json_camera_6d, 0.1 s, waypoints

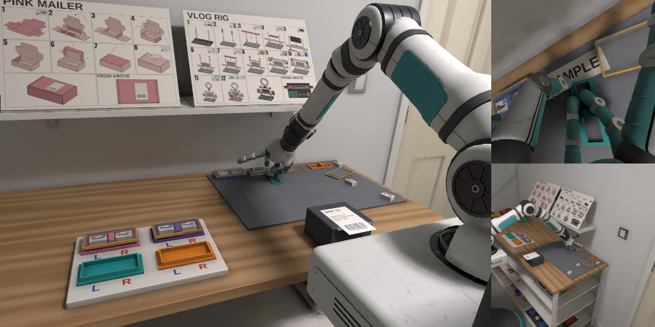R 87 16 1184, -35 52 78, 34 85 -41, 18, tips 0 -17 147, 113 -37 129, 10 14 147, -10 13 147, -113 -36 129. Base. Camera 453, 4 -94 -34
{"arm": {"position": [0.087, 0.016, 1.184], "rotation": [0.872, -0.130, 0.471, 0.345, 0.847, -0.405], "gripper": 0.018, "thumb": [0.000, -0.017, 0.147], "index": [0.113, -0.037, 0.129], "middle": [0.010, 0.014, 0.147], "ring": [-0.010, 0.013, 0.147], "little": [-0.113, -0.036, 0.129]}, "base": [0.000, 0.000, 0.000]}

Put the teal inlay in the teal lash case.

{"arm": {"position": [0.103, 0.029, 1.157], "rotation": [0.872, -0.129, 0.472, 0.403, 0.736, -0.544], "gripper": 0.020, "thumb": [0.000, -0.018, 0.146], "index": [0.113, -0.037, 0.129], "middle": [0.009, 0.017, 0.147], "ring": [-0.009, 0.018, 0.148], "little": [-0.113, -0.037, 0.129]}, "base": [0.000, 0.000, 0.000]}
